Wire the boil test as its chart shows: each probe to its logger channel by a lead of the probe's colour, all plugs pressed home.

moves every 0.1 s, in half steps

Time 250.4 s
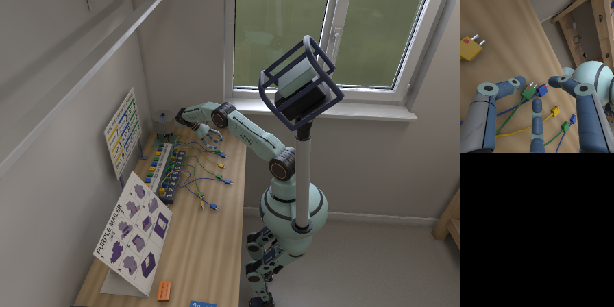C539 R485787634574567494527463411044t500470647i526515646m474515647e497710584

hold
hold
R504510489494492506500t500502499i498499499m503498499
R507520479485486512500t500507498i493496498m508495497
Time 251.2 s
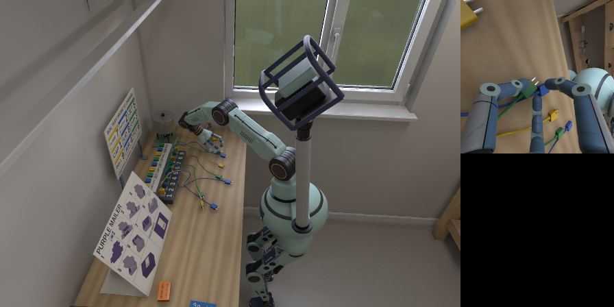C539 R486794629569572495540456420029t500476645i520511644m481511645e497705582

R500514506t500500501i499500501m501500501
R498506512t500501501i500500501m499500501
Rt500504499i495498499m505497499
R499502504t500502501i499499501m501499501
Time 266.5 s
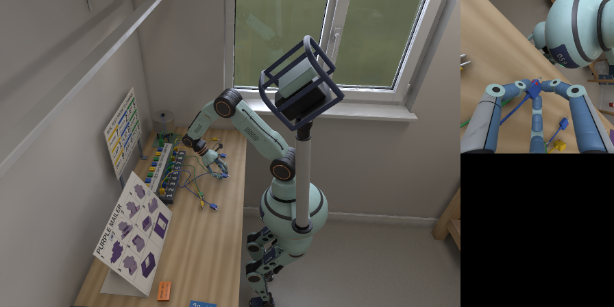C539 R494787569563572472493470405022t500480646i513508644m481511646e501677557

R424436554531570521500
R413438561532578524500t500505498
R409440562526580522500t500507497i498499499m507493496
R406438563523582520500t500508496i497498498m509492495
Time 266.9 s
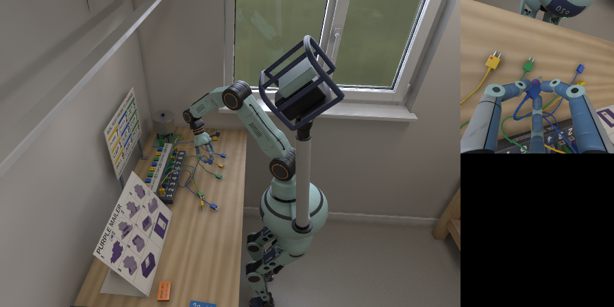C539 R474773582530587462444484419021t500480646i512507644m482511646e510670561

R408438564515580518500t500509496i495497497m510491494
R406440563511578518500t500510495i495497497m511489493
R406444558511570517500t500511495i495497497m512488492
R408450551518554510500i496498498m512487492
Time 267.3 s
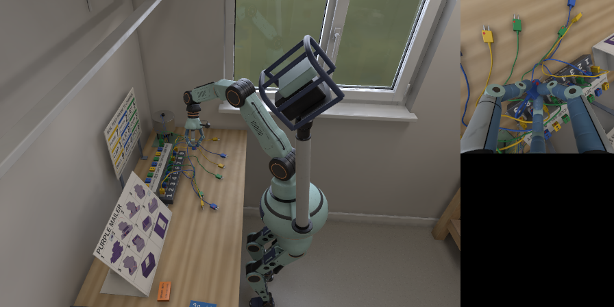C539 R454760595498593463412481457015t500481645i507504640m484512646e514669565

R409466538534526501500
R404480526552502490500m511486493
R401490517567488483500
R400494514577482484500
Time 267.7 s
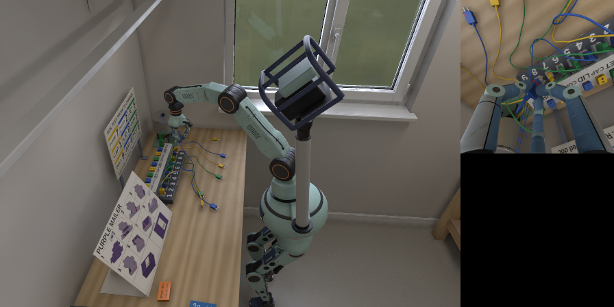C539 R434756602505600502410505456013t500481645i505503639m484512646e506674560

R399498512584482489500
R399500510583482493500
R404516503573484496500
R415536496562486498500m510485493
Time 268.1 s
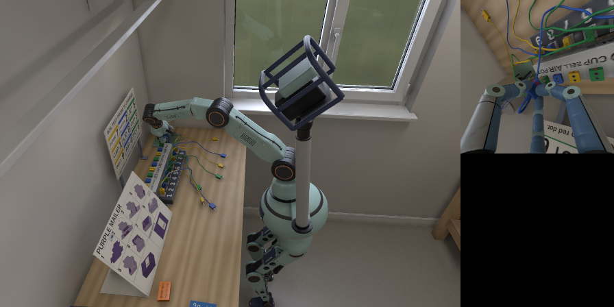C539 R413757605506584554416534458013t500481645i505503639m484512646e492684549

R440550490540488499500
R464554488519492500500
R484542492t501509496i503501501m507486494
R495524496503498499500t501508496i504502502m506487495
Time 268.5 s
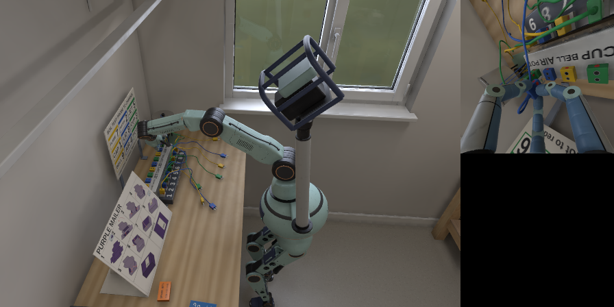C539 R406766604504576565417539459014t500481646i506503640m483511646e485694545

R499510497t501505498i508505504m501492498
R501504498502500501500
Rt501505498
Ri502501501
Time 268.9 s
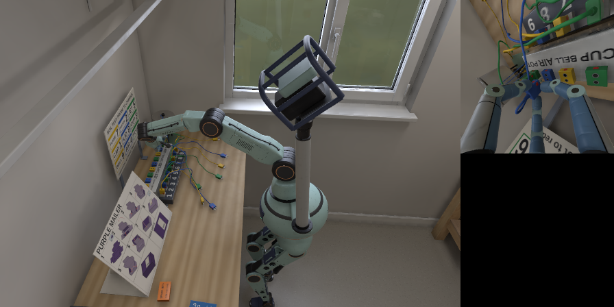C539 R407766603504576565418539459021t500481646i513508643m481510646e485694544

hold
R498502499499500502500
R498510499499504508500
R498514499501506511500m505494497
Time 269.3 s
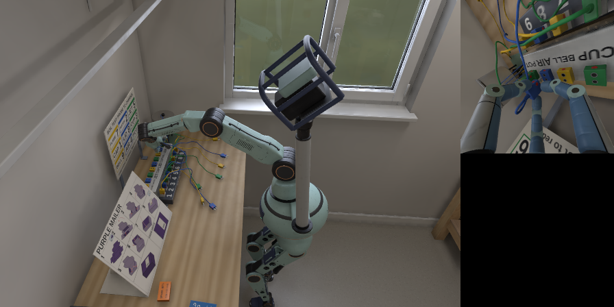C539 R406767603503576565416537460022t500481646i513508643m481510646e485694544

R499512502
R500508500
R500508500
R500508500
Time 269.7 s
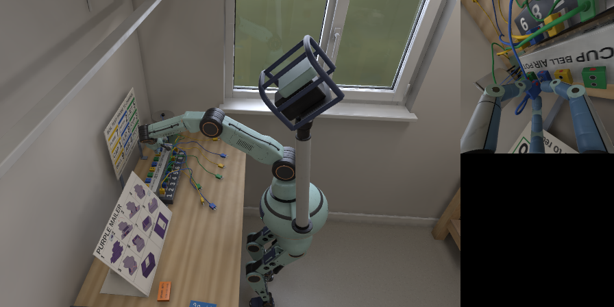C539 R406770603502576565415535462021t500481646i513508643m481511646e485694544

R500508500
R500508500
hold
Ri499499500m507493497
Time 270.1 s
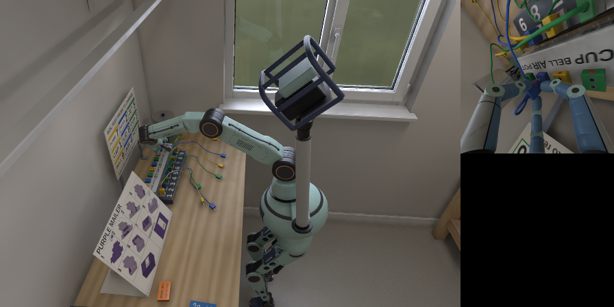C539 R406771603502576565415535462022t500481646i513508643m480510646e485695544

Rt501506498i498499499m509492496
Rt501507497i496498498m511492495
R499506502t501511495i492496496m515489492
R499512502t501515493i489494494m519487489
R499518502i490494494m520486488
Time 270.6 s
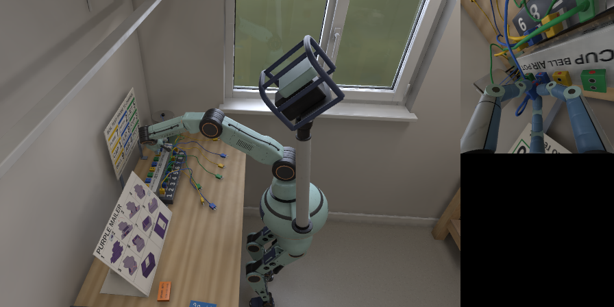C539 R406772603502576566415535462013t500482645i504503639m482511646e484695545

R499524502i494496496
R500524500i498499499
R500526500
R499524502
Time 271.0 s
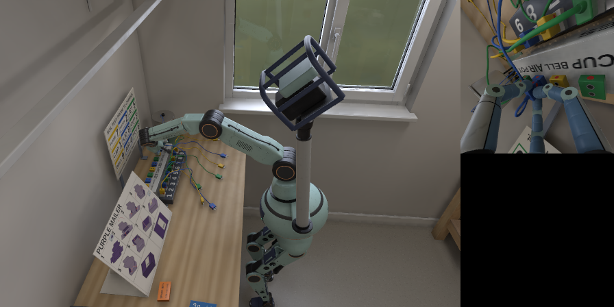C539 R406774604501575566414535462011t500482645i501501637m482510645e484697545

R499518502
R499518502
Rt500515493i501500500m520489489
hold
R499514502
R499508502
R499502502
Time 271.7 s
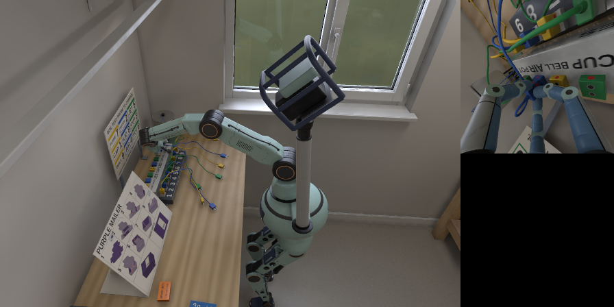C539 R406774604501575566414535462011t500482645i501501637m483511645e484696545

R499498502
R498498499
R498498499t500513494m519485489
hold
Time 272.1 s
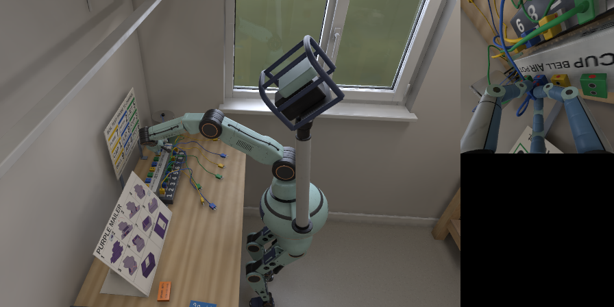C539 R406773604502576565414535462010t500483645i501501637m483513646e484696545

hold
R498504499t500512494m517485489
R498508499t500509496i501501501m512489493
Rt500503499i501500500m505496498
Rt500499500m500501500
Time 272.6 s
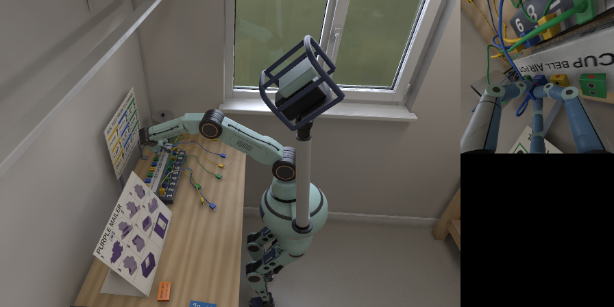C539 R406773604502576566414535462012t500482645i502501637m482512646e484696545

Rt500497500i502501500m498502500
Rt500496500i504503501m496503500
Rt500494500i513508505m494502500
Rt500493501i515509507m496501500
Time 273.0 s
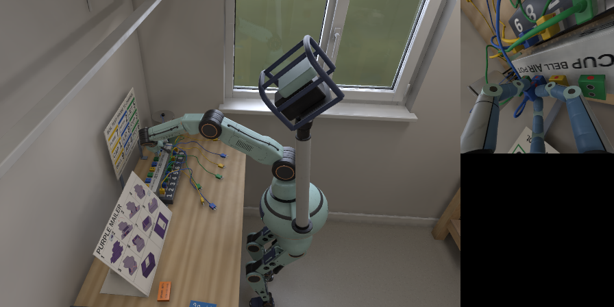C539 R406774604502576565415535462020t500477645i506503638m479514646e484697545

Rt500495501i517510508m498499501
R503502499497500501500i519511508m499499500
R501498498485500501500i521512508
R501492498470500500500i522513507
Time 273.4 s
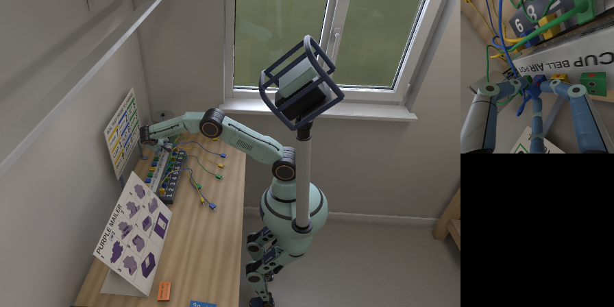C539 R406773604501579562414532460032t500472646i515509644m477514646e485695546

R499484496461500501500i521512505
R499476491461500501500i517510503
R499474485474500502500i512507502
R499472478i497499499
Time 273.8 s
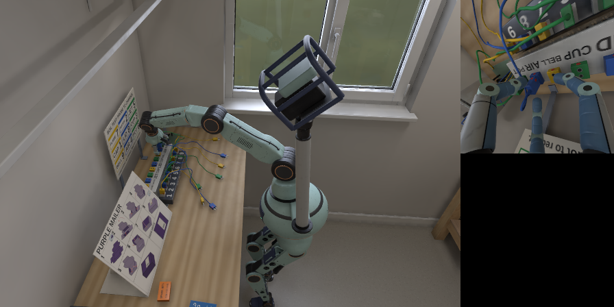C539 R406769602500591542414522454047t500472646i534520649m476514646e487694550

R504458465i490494498
R511442455i488493498
R534434457
R560438468
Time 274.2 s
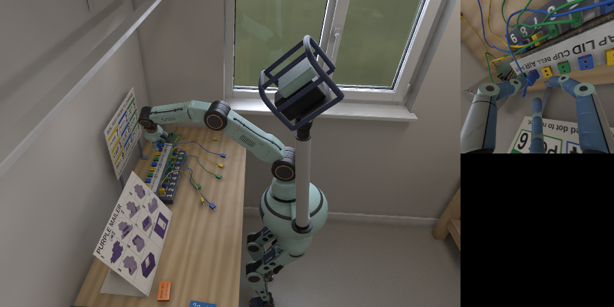C539 R409758593500591541414521453040t500472646i525515647m476514646e492684546

R581444479
R588458490
R572470495
R547482497
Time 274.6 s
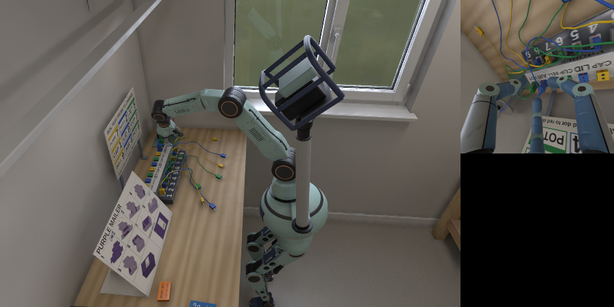C539 R425748590499591541414520453039t500472646i524514647m476514646e506667542

R522494499
R506498500
hold
hold
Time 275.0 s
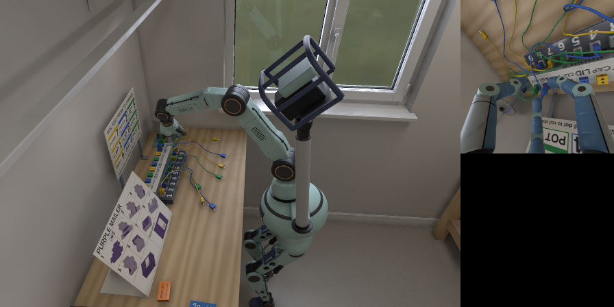C539 R429747590500591540414521453039t500472646i524514647m476514646e509665542

B500498500
B500492500
B501484499
B502476499
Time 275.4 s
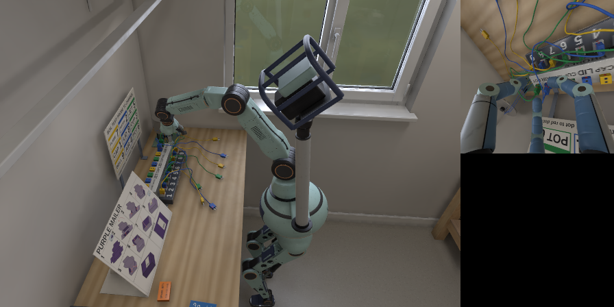C539 R429747592500591541414521453039t500472646i524514647m476514646e509665545

B502472499
B501470499
B501471499
B501475499
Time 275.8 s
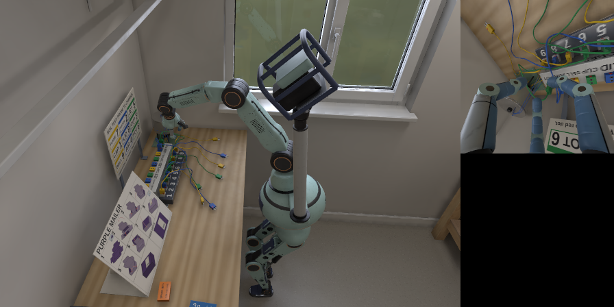C539 R429747606500592540414521454039t500472646i524514647m476514646e509665558

B501482499
B501490500
hold
hold
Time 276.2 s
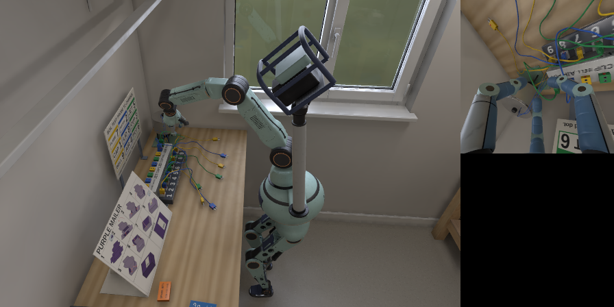C539 R429747612500592540414521454039t500472646i524514647m476514646e509665563

hold
hold
hold
hold
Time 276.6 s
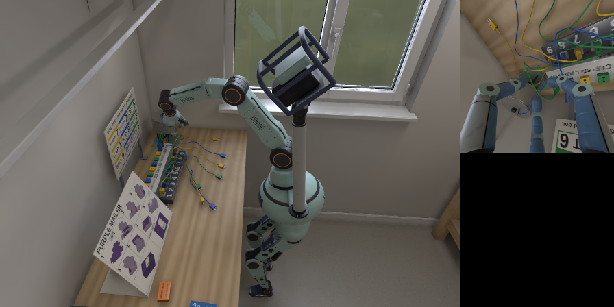C539 R429747611500592540414521454039t500472646i524514647m476514646e509665563

hold
R511500512499492491500t500498500i502501499m498502500
R522500527498484482500i502501499
R542500550497470467500t500498500i502501500
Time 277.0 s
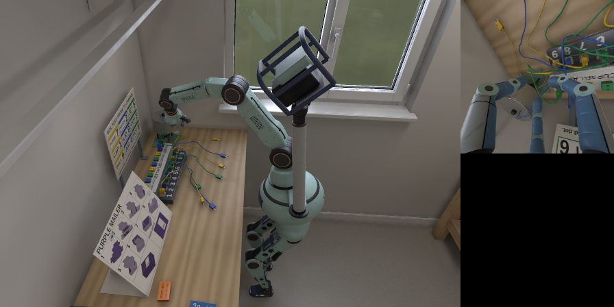C539 R433747615505592540421528446042t500471646i525514646m475515646e508665564

R559500569495458454500
R566504580489454447500
R567510580484452444500
R563526575477452443500
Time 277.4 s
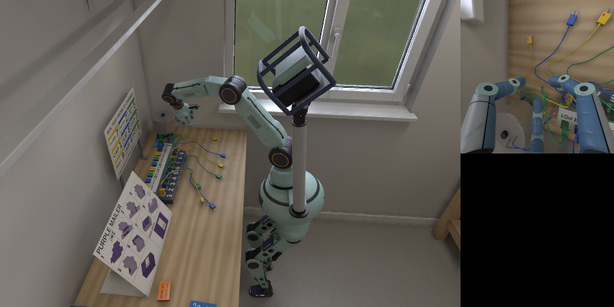C539 R448748632528589537460546421044t500470646i526515647m474515646e506670572

R554544565472454446500
R547560559465456448500
R544570556461458448500
R544576556458458451500
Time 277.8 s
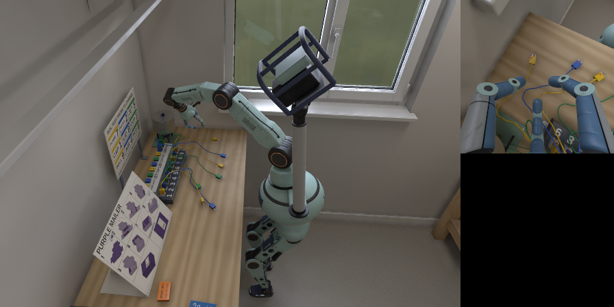C539 R458759643549583528499532405044t500470646i526515647m474515646e498683583

R546576556452458456500
R550576557449460459500
R549576559447464463500
R552574563447468469500
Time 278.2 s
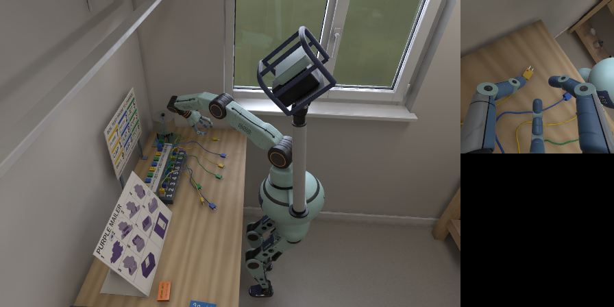C539 R470778657569571514534485407044t500470646i526515647m474515646e493705597

R553568561453472477500
R543550547469482487500
R527530531484490492500
R512514515
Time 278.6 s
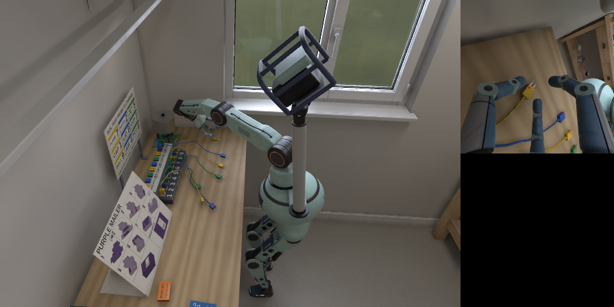C539 R478786666574567507542463417044t500470646i526515647m474515646e494721606

R502504505498498499500
R500500500
hold
hold
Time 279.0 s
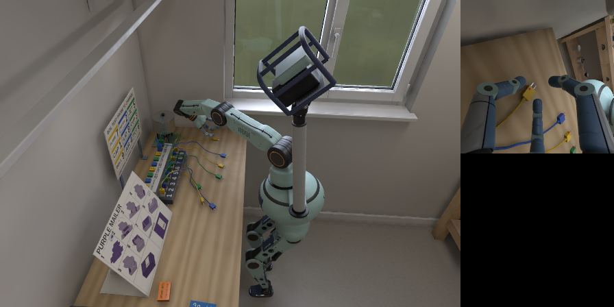C539 R478787666574567507542462418044t500470646i526515647m474515646e495722607

hold
hold
hold
R499500497
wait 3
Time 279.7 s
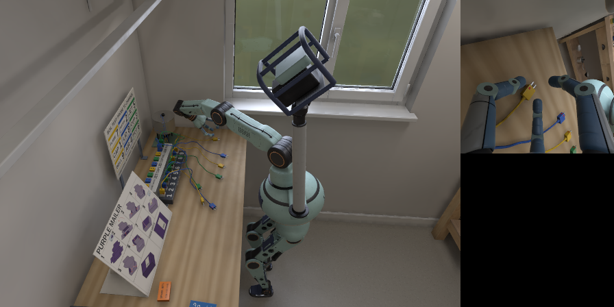C539 R478787666574567508542463417044t500470646i526515647m474515646e494722606

R503506492500496500500
R503514484501492498500
R506524477499488497500
R507532475498488499500
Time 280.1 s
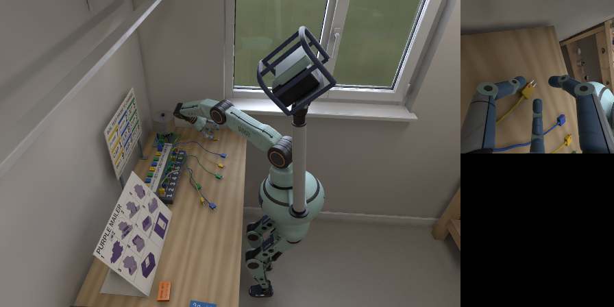C539 R479790663574566511546462420044t500470646i526515647m474515646e494717604

R506534483498492499500
R504528495500496500500
R504522501
R502514501t500505500i496498500m503497500
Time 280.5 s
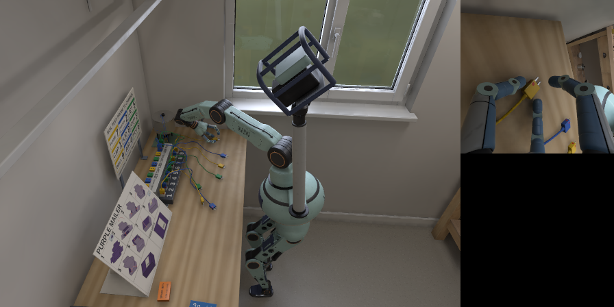C539 R480796661574566514549461422044t500470646i526515647m474515646e493716603

R498510499
R497508497i496498500
Rt500502501i496498500m504498501
Rt500502500i494497498m505497499
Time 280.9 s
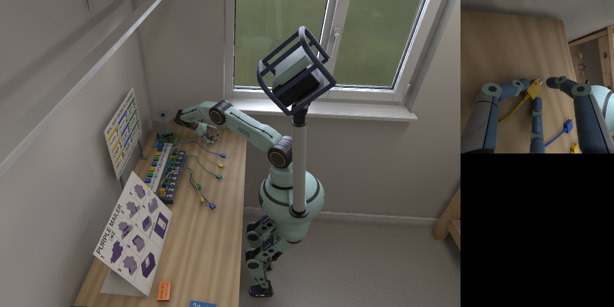C539 R479797661574566514549462422034t500477646i522513647m477513646e493717603

R500504500t500508498i488493495m511494496
Rt500511495i484491492m515491492
Rt500506498i492496497m508495496
R500500500t500507497i496497498m507492496
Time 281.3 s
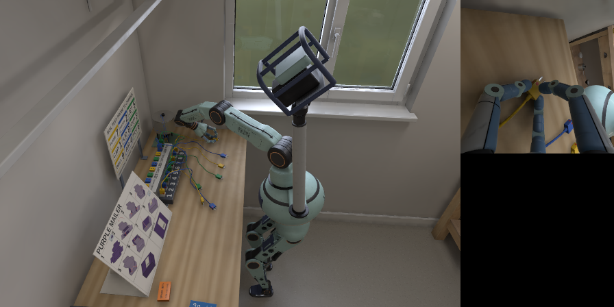C539 R479798661574566514549462422016t500481645i508505641m485513644e493718603

Rt500503499i504502502m501493499
R500498500t500502500i505502503m499494500
Rt500502499m500494499
Rt500503499
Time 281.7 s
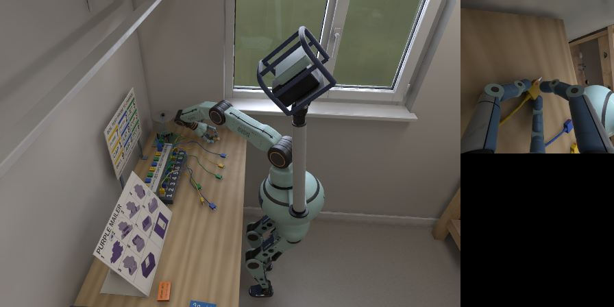C539 R479797661574566514549461422021t500480646i512507643m482511646e493717603

Rt500505498i499500500m504495498
hold
hold
hold
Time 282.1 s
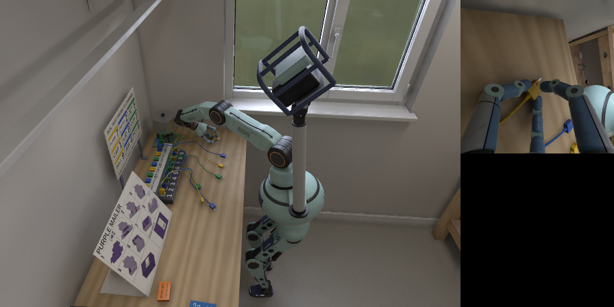C539 R479797661574566514549461422021t500480645i512507644m482511646e493718603

R500494500
R498486499
R496468499501504503500
R493452495506512508500
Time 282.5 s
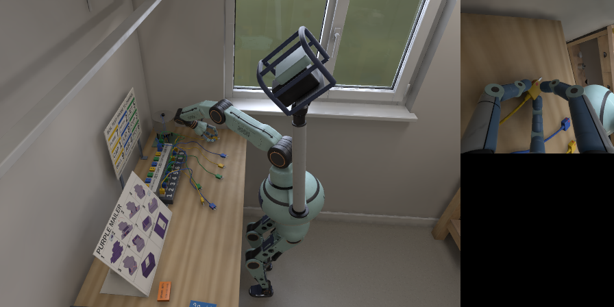C539 R479794661573567514549462421021t500480645i512507644m482511646e493715603

R486442491515530518500
R475438485522550529500
R467438480526566536500t500505498i499499499m506494497
R462440476527576539500
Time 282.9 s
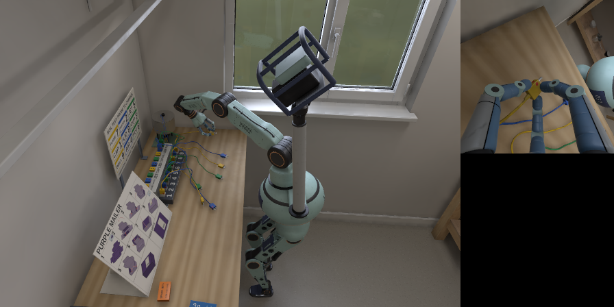C539 R474781657561579501525483405020t500480645i512507643m482511646e497705602

R462442476522580535500t500507498i498498499m507493497
R460442476518584534500t500508497i496498498m508492496
R460440476513588530500t500509497i495497498m510491495
R462442474505590527500t500510496i495497498m511489494
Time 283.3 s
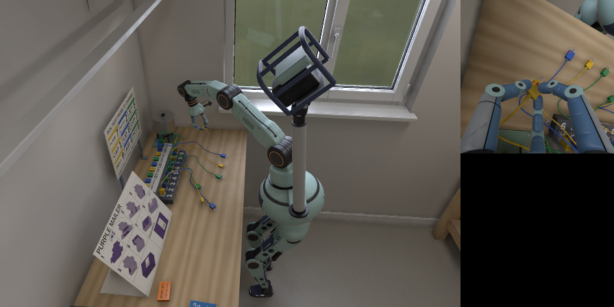C539 R464769651535592484467496406017t500481645i508505642m483512646e503694602

R460442474498592523500t500511495i495497497m512488493
R460442474493590519500m511487493
R457444470491586514500
R452448462494576506500m510486493
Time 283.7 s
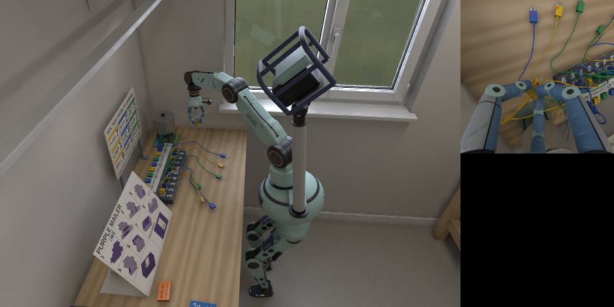C539 R455757645505595468417486446012t500482645i504502639m484512646e510685602

R439462445513550494500
R429476425532520481500
R416484405551500475500t500507497i505503503m505488496
R413492398562488473500t500504498i509505505m500491498
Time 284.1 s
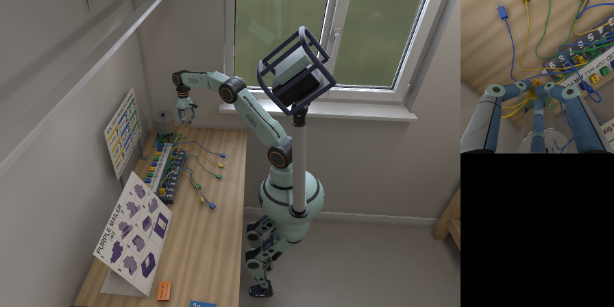C539 R440751630509599488407504464013t500482645i504502639m484512646e505679587

R411494395569482479500t500505498i507505504m501491498
R415494397570480488500t500506497i502502501m504490496
R418496395569478496500t500507497i498499499m509490495
R417500397566476504500t500508497i496497498m511490494
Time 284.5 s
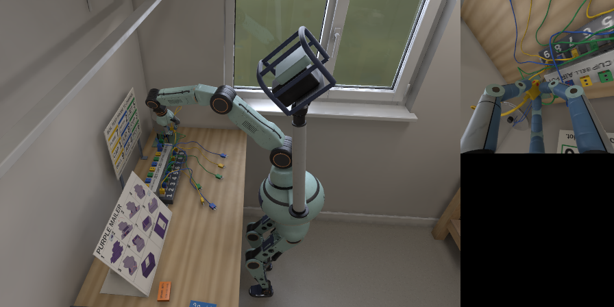C539 R422749609517591539413532462019t500481645i510506642m481510646e495679564

R421518411553478506500t500510496i495497497m513489493
R429536429538484507500t500511495i495497497m514488492
R449550457521492505500
R471552479508496503500m512487492
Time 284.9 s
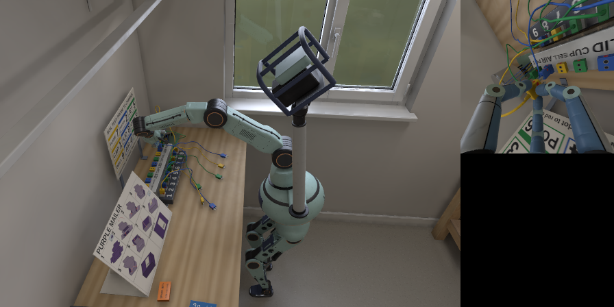C539 R407755594507576565416540463013t500482645i505503639m483512646e487688551

R488538492t500509496i501501501m509488494
R496522499t500505498i506504504m503491497
Rt500504498i508505504m502492498
Rm502492498
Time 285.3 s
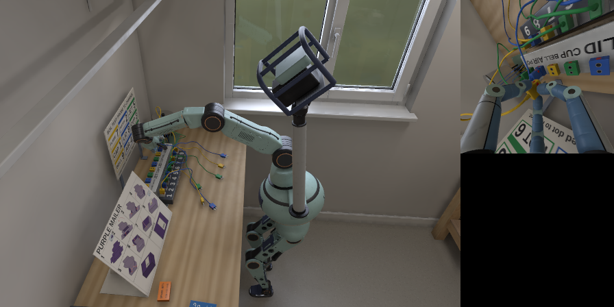C539 R405761593506575565416540462017t500481646i508505642m482511646e485691551

R500500500
hold
R500502500
R500508500504500501500
